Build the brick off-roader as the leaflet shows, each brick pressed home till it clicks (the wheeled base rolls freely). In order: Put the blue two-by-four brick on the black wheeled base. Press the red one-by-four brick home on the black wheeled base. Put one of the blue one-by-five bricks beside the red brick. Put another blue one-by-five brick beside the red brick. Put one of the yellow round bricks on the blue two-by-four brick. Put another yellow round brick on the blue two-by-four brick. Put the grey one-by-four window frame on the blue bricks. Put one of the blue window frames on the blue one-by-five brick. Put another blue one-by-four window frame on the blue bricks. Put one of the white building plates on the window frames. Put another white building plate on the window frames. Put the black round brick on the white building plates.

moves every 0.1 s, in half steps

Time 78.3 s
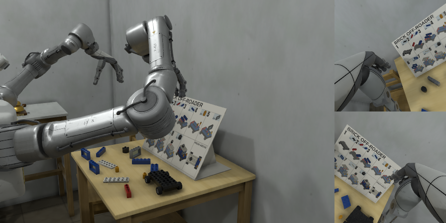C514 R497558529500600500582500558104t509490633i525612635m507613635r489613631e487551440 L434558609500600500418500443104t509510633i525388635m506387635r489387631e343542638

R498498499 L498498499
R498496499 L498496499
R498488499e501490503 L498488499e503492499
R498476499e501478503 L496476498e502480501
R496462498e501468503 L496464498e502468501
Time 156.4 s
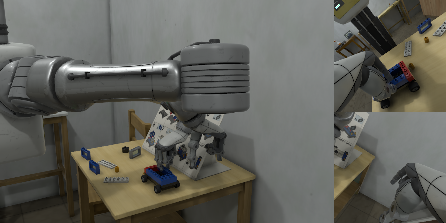C514 R526593466496600508589500546056t511502634i516600636m507547580r489543571e513518367 L497626528494600497585507553001t517461633i517437635m507452568r489454560e444550558

L496502498t505462480
L496502500t505462480
L497500501t505462480
Lt505462480
L496500500t505462480
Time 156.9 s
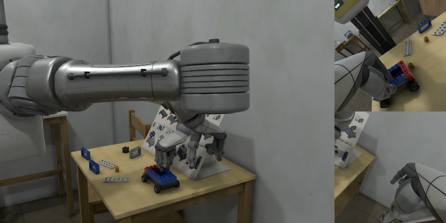C514 R526593466496600508589500546056t511502634i516600636m507547580r489543571e513518367 L497627528494600497585507553001t517461633i517436635m507452568r489454560e444550557

Lt505462480
Lt505462480
Lt505462480
Lt505462480
Lt505462480
Lt505462480
Lt505462480
L497504501t505462480
L497514501t505462480e508504484
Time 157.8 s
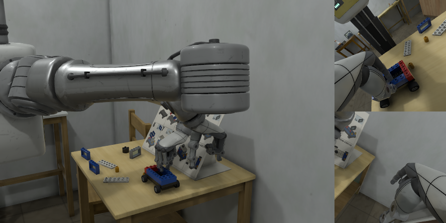C514 R526593466496600508589500546056t511502634i516600636m507547580r489543571e513518367 L497627528494600497585506553001t517461633i517436635m507452568r489454560e444551557

L496522500t505462480
L496526498t505462480
L496526498t505462479
L496530500t505462479
L495532502t505462480
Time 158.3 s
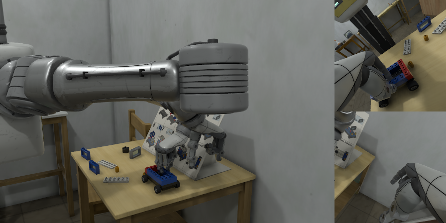C514 R526593466496600508589499546056t511502634i516600636m507547580r489543571e513518367 L497629527495600497585506553000t517460632i517436635m507452568r489454560e445551556

Lt505463480
L493520501t505463481
L493500501t505463481
L496492500t505463480
Lt505462480
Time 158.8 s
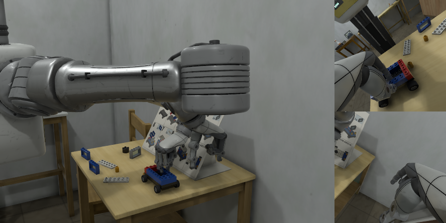C514 R527593466496600508589500546056t511502634i516600636m507547580r489543571e513518367 L497628528494600497585507553000t517460633i517436635m507452568r489454560e444551557

Lt505463480
Lt505462480
L496496500t505462480
Lt505462480
Lt505463480
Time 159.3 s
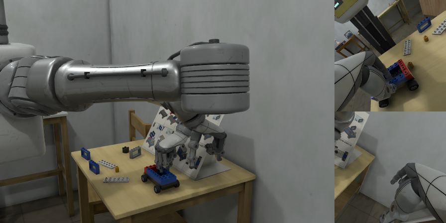C514 R526593466496600508589500546056t511502634i516600636m507547580r489543571e513518367 L497628528494600497585506553000t517460633i517435635m507452568r489454560e444551557

Lt505463480
Lt505463480
L496496498t505463480
L498496495t505463480
L501496494t505463480
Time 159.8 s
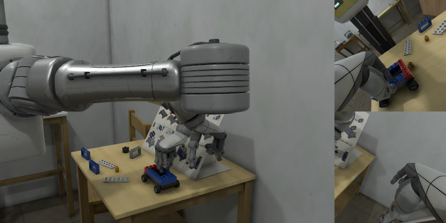C514 R526593466496600508589500546056t511502634i516600636m507547580r489543571e513518367 L497628527494600497585506553000t517460633i517436635m507452568r489454560e444550557

L502498492t505463480
L502498492t505463480
L501498494t505463480
Lt505463480
L496496498t505463480
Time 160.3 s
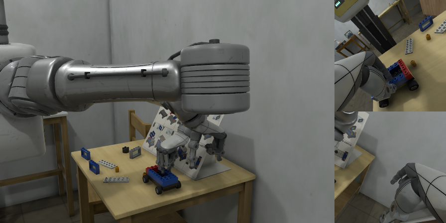C514 R526593466496600508589500546056t511502634i516600636m507547580r489543571e513518367 L498628526494600497585506553000t517460633i517436635m507452568r489454560e445551555

Lt505463480
Lt505463480
L497498501t505463480
Lt505463480
Lt505463480
Lt505463480
Lt503474489i505528488
Lt501494498i501507498
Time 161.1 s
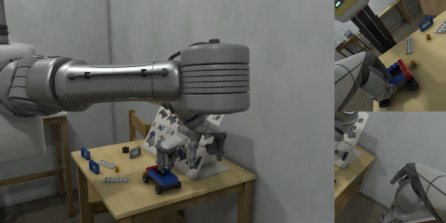C514 R526593466496600508589500546056t511502634i516600636m507547580r489543571e513518367 L498628525494600497585506553001t517460633i517435635m507452568r489454560e445551555

L496496500t500501500i500499500
hold
hold
Lt500500499i500500499
L497490501t499503499i500497499
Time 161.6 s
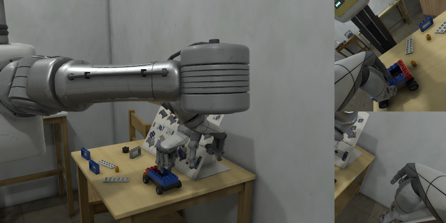C514 R526593466496600508589500546056t511502634i516600636m507547580r489543571e513518367 L498628525494600497585506553005t516463633i517433635m507452568r489454560e445551555

L497470501t498510500i500492500m500500503r500501504
L486452506501498498500t498514501i500489500m500500505r500503507e492468528
L456450524502496496500t498509502i499493501m499500506r500503507
L425460540503494495500i499498500m499500507r500501506
L411482548503494495500m500500506r500500504
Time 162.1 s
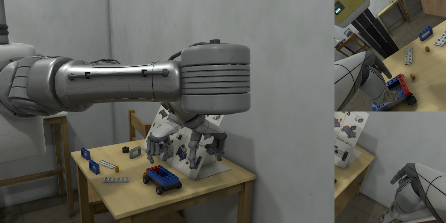C514 R526593466496600508589500546056t511502634i516600636m507547580r489543571e513518367 L488618531498600499583502555022t514476634i516423635m507452576r489457569e438543569

L416502544502494496500i500501500m500501504e436492575
L439518529501494498500m500501503
L464522517501496498500r500500501
L483516507
hold
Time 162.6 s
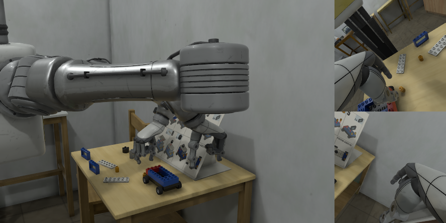C514 R526593466496600508589500546056t511502634i516600636m507547580r489543571e513518366 L478622537500600500581500558021t514476634i516423635m507453580r489457571e426543581

hold
L497536501t500498500
L497570501t501495500i500504500
L496568500t501494500
L497540501t501495500i500505500e507522488
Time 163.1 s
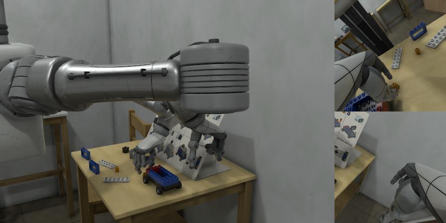C514 R526593466496600508589500546056t511502634i516600636m507547580r489543571e513518366 L478633537500600500581500558015t515470634i516426635m507453580r489457571e427550579

L496520500t501495500i500505500
L496512500t501496500i500505500
Lt501496500i500505500
Lt501496500i500505500
L499502502t500496500i500505500
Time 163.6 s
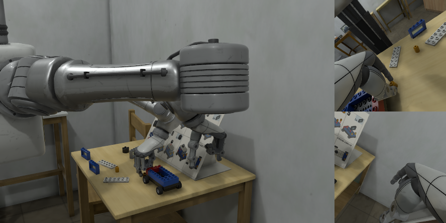C514 R526593466496600508589500546056t511502634i516600636m507547580r489543571e513518366 L477635537500600500582500558005t516464634i517433636m507453580r489457571e427551578

Lt501496500i501505500
Lt500499499i500502499
L497496501t502484494i503517494m500500498r500500499
L497476501t504468486i506531485m500500496r500500497
L498450499t505458478i508540477
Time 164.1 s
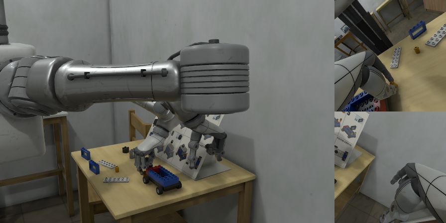C514 R526593466496600508589500546056t511502634i516600636m507547580r489543571e513518366 L478632537500600500582500558001t517462634i517436635m507453577r489456569e427551579

L498424499500494500500t505459478m500500497r500500497
L500412496500486500500t505459478m500500497r500500497e492448519
L508428481500466500500t505460478i508540476m500500497r500500497e492458516
L519454465498446499500t505461478m500500497r500499497e492480511
L525476452497434501500t505461478m500500497r500499497e491496509
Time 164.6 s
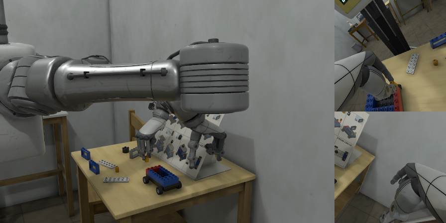C514 R526593466496600508589500546056t511502634i516600636m507547580r489543571e513518366 L481616531501600500561499579000t517460633i517436635m507453573r489456564e424541584

L529484450496432500500t505461479m500500497r500499497e488500510
L529492450496434498500t505461479m500500497r500499497e485502510
L528496447496434498500t505461479m500500497e489502508
L526500446496432498500t505461479m500499498r500499498e492500507
L528502447496432498500t505461479m500499498r500499499e495498504
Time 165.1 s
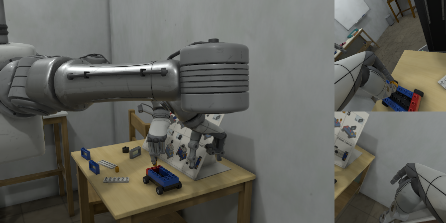C514 R526593466496600508589500546056t511502634i516600636m507547580r489543571e513518366 L488614519500600499512501599000t517460633i517436635m507452569r489454561e422539586

L529506450496432498500t505461479m500499499e499492502
L529510450496434498500t505461479
L524516454496438498500t505461479
L518520462497448496500t505461479
L509522475497462496500t505461479
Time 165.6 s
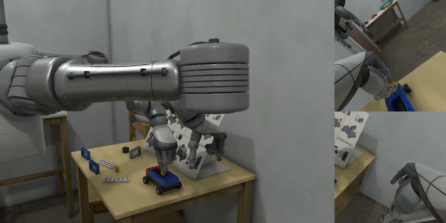C514 R526593466496600508589500546056t511502634i516600636m507547580r489543571e513518366 L495618506501600498455502589000t517460633i517436635m507452568r489454560e423536585

L502520488496476498500t505461479
L498514495498488499500t505461479e498516499
Lt505462479
Lt505462479
Lt505461479
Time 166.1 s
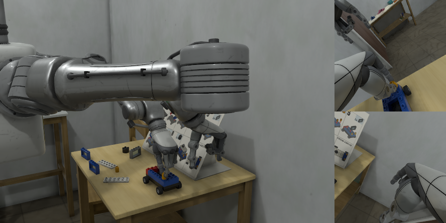C514 R526593466496600508589500546056t511502634i516600636m507547580r489543571e513518367 L496621505501600497448503585000t517460633i517436635m507452568r489454560e423539585

L497498501499500497500t505461479
L496500503t505462479
L495500504496500498500t505462479
L495502504t505462479
L499502502t505462479
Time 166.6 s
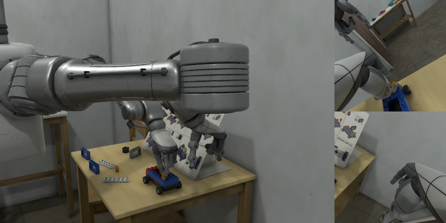C514 R526593466496600508589500546056t511502634i516600636m507547580r489543571e513518367 L496621506503600495448505585000t517460633i517436635m507452568r489454560e422540586

Lt505462480
Lt505462480
L496498500t505462480
Lt505462480
Lt505462480
Lt505462480
Lt505462480
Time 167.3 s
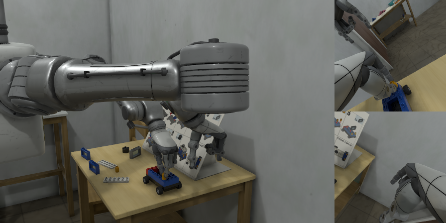C514 R526593466496600508589500546056t511502634i516600636m507547580r489543571e513518366 L496621506503600495448505585000t517460633i517436635m507452568r489454560e422540585

L497500501499500502500t505462480
Lt505462480
L498500499t505462480
L498502499t505462480
L498502499t505462480
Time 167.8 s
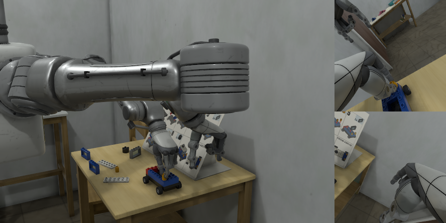C514 R526593466496600508589500546056t511502634i516600636m507547580r489543571e513518366 L496622506502600495448505585000t517460633i517436635m507452568r489454560e422540585

Lt505462480
L500502500t505462480
Lt505462480
Lt505462480
Lt505462480
Lt505462480
Lt505462480
Lt505462480
Lt505462480
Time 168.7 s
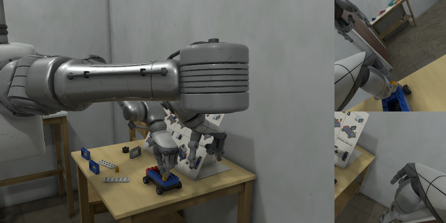C514 R526593466496600508589500546056t511502634i516600636m507547580r489543571e513518367 L496622506502600495448505585000t517460633i517436635m507452568r489454560e423541585

L496504500501500498500t505462480
L496508500503500495500t505462480
L496512500504500493500t505462480
L496512500t505462480
L497514501t505462480i508541475
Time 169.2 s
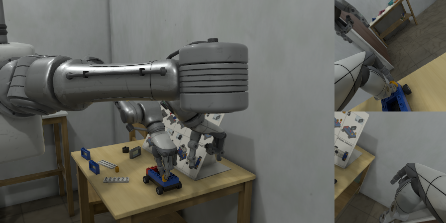C514 R526593466496600508589499546056t511502634i516600636m507547580r489543571e513518367 L496623505505600497448506585000t517460633i517435635m507452568r489454560e422543585

Lt505462480
L496508503t505463480
L496502503t505463481
L496500503t505464481
L497500501t505463481
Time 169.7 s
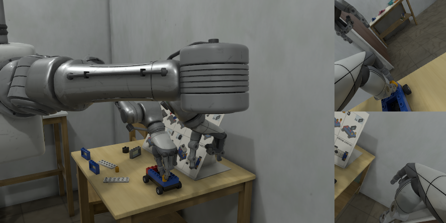C514 R526593466496600508589500546056t511502634i516600636m507547580r489543571e513518367 L496623505505600497448506585000t517459633i518435635m507452568r489454560e422543585

L497500501t505463481
Lt505463481
Lt505463481
Lt505463480
Lt505463480
Lt505463480
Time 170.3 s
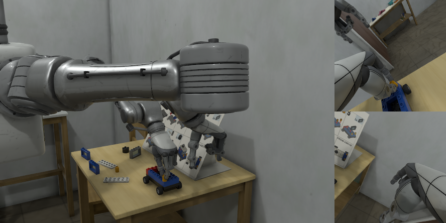C514 R526593466496600508589500546056t511502634i516600636m507547580r489543571e513518367 L496623505505600497448506585000t517460633i518435635m507452568r489454560e422543585

L497500501t502480492i503523490
Lt500500501i500501500
L497498501t500501500i501499500
hold
Lt500500499i501500500
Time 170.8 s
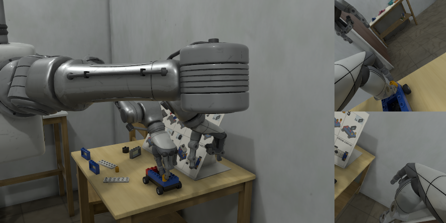C514 R526593466496600508589500546056t511502634i516600636m507547580r489543571e513518367 L496623506505600497448505585004t516462634i517433635m507452568r489454560e421543585

Li500499500
L497488501t499504500i499496500m500500501
L497468501t498511500i499491499m500500502r500502505
L484456514500504500500t498513501i499490500m500502508r500501506
L457462539500510500500t498509500i499494500m500502508r500500507
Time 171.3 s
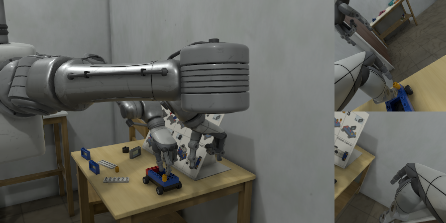C514 R526593466496600508589500546056t511502634i516600636m507547580r489543571e513518367 L495618507505600497449505586017t515472634i517425635m507452571r489455564e420539587

L433476559502516501500i500499500m500501508r500501506e453444538
L419488573502520501500t500501500i500501500m500500505
L414498577503522504500r500501503
L413506579503522504500
L413512579503522504500
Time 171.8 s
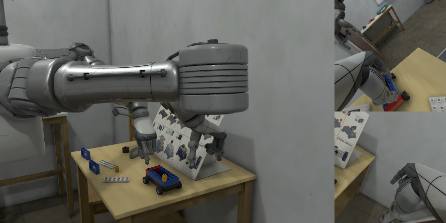C514 R526593466496600508589500546056t511502634i516600636m507547580r489543571e513518366 L476615525504600498464504593021t514476634i516423635m507454579r489456571e403529598

L413516579502522505500e425500531
L413520579502522505500e428502525
L416524578503522504500e431506520
L422530572503520504500e438514515
L433536562503518504500e451516511
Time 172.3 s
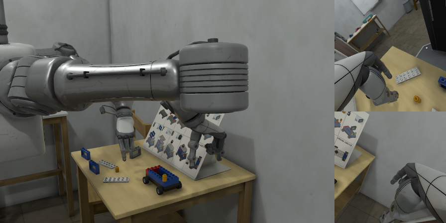C514 R526593466496600508589500546056t511502634i516600636m507547580r489543571e513518366 L455621545502600499482501598021t514476634i516423635m507454579r489456571e383529604

L448538547503516504500e473520504
L467536528503512504500e487520502
L484526514e503514499
L493514505501502503500
hold
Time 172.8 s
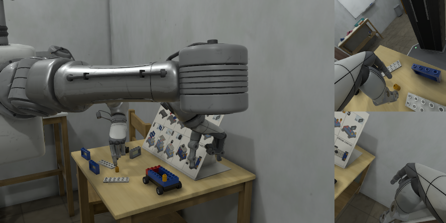C514 R526593466496600508589500546056t511502634i516600636m507547580r489543571e513519366 L447629552500600500490500600021t514476634i516423635m507454579r489456571e379533605

hold
hold
L502510496t501497500i500503500
L506520492t501496500i500504500
L505528494t501496500i500504500
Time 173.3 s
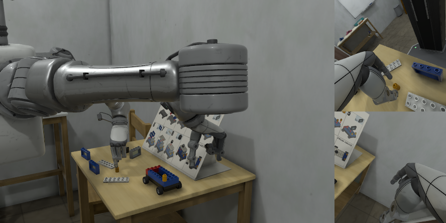C514 R526593466496600508589500546056t511502634i516600636m507547580r489543571e513518366 L448631551500600500490500600017t515473634i517426635m507454579r489456571e381534605

L501526498t501497500i500504500
L498520499t501497500i500504500
L498514499t501497500i500505500
Lt501497500i500505500
Lt500497500i500505500
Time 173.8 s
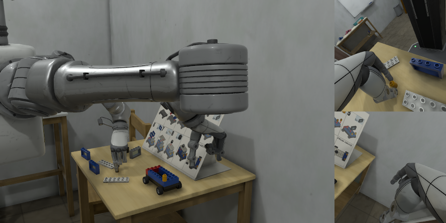C514 R526593466496600508589500546056t511502634i516600636m507547580r489543571e513518366 L449636551500600500490500600009t515468634i517433636m507454580r489456571e382538604

Lt500497500i500505500
Lt500497500i500505500
Lt501497500i501505500
L498494499t500501500i500502499
L501474498t501485495i503516493m500500499r500500499
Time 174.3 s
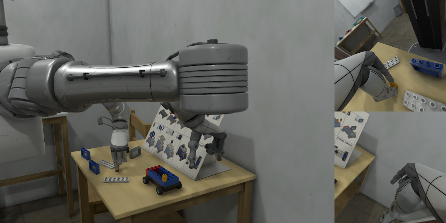C514 R526593466496600508589500546056t511502634i516600636m507547580r489543571e513518366 L449635551500600500490500600005t516467634i517438635m507453580r489456571e382538604

L505452494500496500500t504468487i506530485m500500497r500500497
L530436477498490499500t505457478i508538477m500500496e514468498
L557432460498484499500t505459479r500500497e537466494
L582440443498480499500t505459479m500500497r500500497e564474486
L593454434498478499500t505460480i508538477m500500497r500500497e579482478
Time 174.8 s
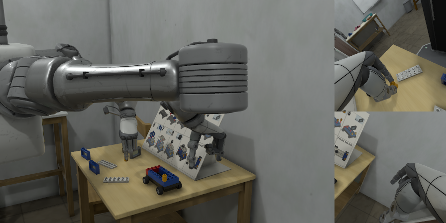C514 R526593466496600508589500546056t511502634i516600636m507547580r489543571e513518366 L462620542500600499478501598001t516464633i518439635m507453575r489456566e388530603

L600462430498476499500t505460480m500500497r500499497
L601470429499476497500t505460480m500500497r500499497
L599478428499478497500t505460479m500500497r500499497
L602480427497478496500t505460479m500500497r500499497e592496454
L603486428497476496500t505460479m500500497e594494446
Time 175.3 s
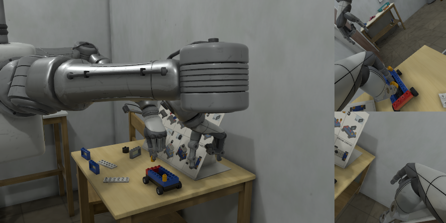C514 R526593466496600508589500546056t511502634i516600636m507547580r489543571e513518367 L489613524500600498459502591001t516463633i518439635m507453570r489454561e411527594

L600494430499476497500t505461480m500499498r500499498
L586512439499480497500t505461480m500499498
L567528454499484497500t505461480m500499499
L536536474499490497500t505461480
L511538492t505461480e515528485
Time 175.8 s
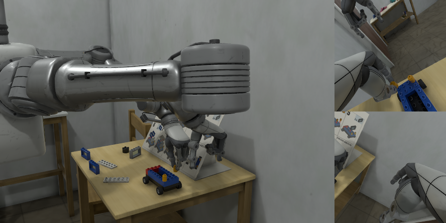C514 R526593466496600508589500546056t511502634i516600636m507547580r489543571e513518367 L507618511500600497446503584002t516463633i518439635m507452568r489454560e429531581

L497526501t505461480e505516494
Lt505461480
Lt505461480
Lt505461480
Lt505461480
L496500503t505461480
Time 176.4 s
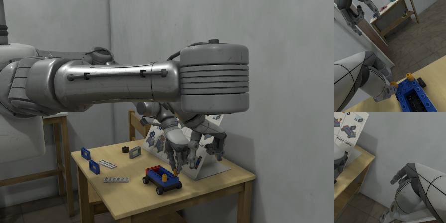C514 R526593466496600508589500546056t511502634i516600636m507547580r489543571e513518366 L507621511501600497446503584002t516463633i518439635m507452568r489454560e429532580

L494500503502500501500t505461480
L495500502t505461480
L498500499502500501500t505461480
Lt505461480
Lt505461480
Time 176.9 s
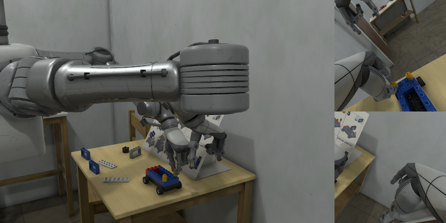C514 R526593466496600508589500546056t511502634i516600636m507547580r489543571e513518366 L507621512500600498446502584002t516463633i518439635m507452568r489454560e430532580

Lt505461479
Lt505461479
Lt505461480
L498500499t505461480
L498500499501500503500t505461480
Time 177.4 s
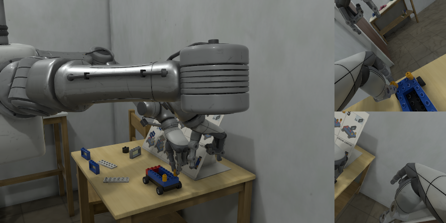C514 R526593466496600508589500546056t511502634i516600636m507547580r489543571e513518366 L507622512500600498446501584002t516463633i518439635m507452568r489454560e430532580

L498500499t505461480
L498500499500500500500t505461480
L496502498t505461480
L496502498t505461480
Lt505461480
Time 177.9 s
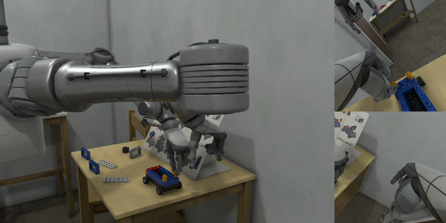C514 R526593466496600508589500546056t511502634i516600636m507547580r489543571e513518366 L507622511500600498446501584002t516463633i518439635m507452568r489454560e430533579

L498502499t505461480
Lt505461480
Lt505461480
Lt505461480
Lt505461480
Lt505461480
Lt505461480
Lt505461480
L496506500501500498500t505461480
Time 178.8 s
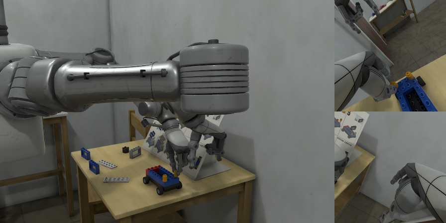C514 R526593466496600508589500546056t511502634i516600636m507547580r489543571e513518366 L507622511500600498446501584002t516463633i518439635m507452568r489454560e430533579

L496512500502500496500t505461480
L496514500t505461480
L496512500t505461480
Lt505461480
L497510501t505461480
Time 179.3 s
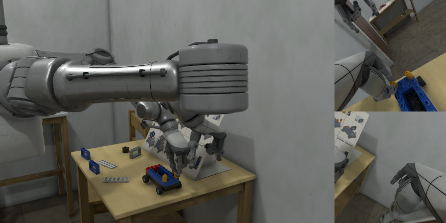C514 R526593466496600508589499546056t511502634i516600636m507547580r489543571e513518366 L507623511501600499446501584002t516463633i518438635m507452568r489454560e430534579

L497504501t505461480
L497498501t505462480
Lt505462480
Lt505462480
L496498500t505462480
